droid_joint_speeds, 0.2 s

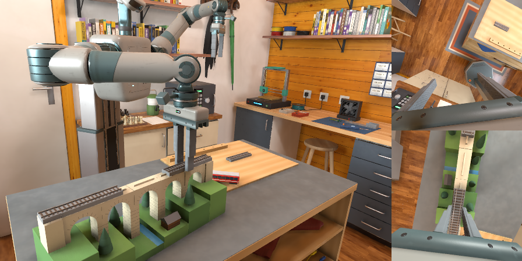R joints 89 69 -88 93 -90 90 -40, 573 -508 161, 1 0 -100, -91 42 -1, 31. L joints -5 123 30 119 -50 92 -140, 387 401 435, 0 0 -100, 0 -100 0, 128. Torso joints 779. Base. Camera 835 -1153 470, -32 90 -29, 94 35 4

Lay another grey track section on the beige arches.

[0.01, -0.01, 0.00, 0.02, -0.01, 0.01, 0.02, 0.66, 0.00, 0.00, 0.00, 0.00, 0.00, 0.00, 0.00, 0.00, 0.000, 0.000, 0.000, 0.00]
